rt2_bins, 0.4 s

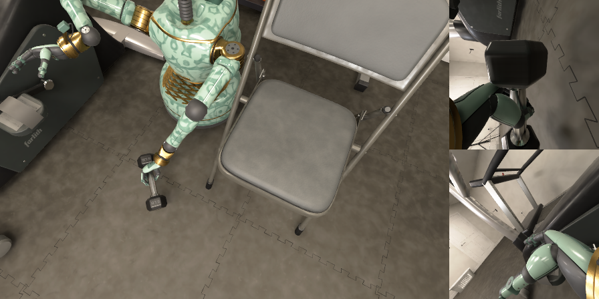R 480 -269 524, 99 16 -5, 15 -98 -11, 81, tips 13 -10 103, 18 89 104, 3 90 105. L 525 58 79, 49 30 -82, -59 80 -6, 0, tips 18 -36 100, 18 -44 102, 4 -50 105. Camera 665 430 1074, -38 -16 -91, -45 89 4

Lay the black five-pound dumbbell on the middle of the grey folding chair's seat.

0 128 128 129 128 128 128 0 128 128 128 128 128 128 128 128 128 128 128 130 128 128 128 255 128 128 128 128 128 128 128 128 128
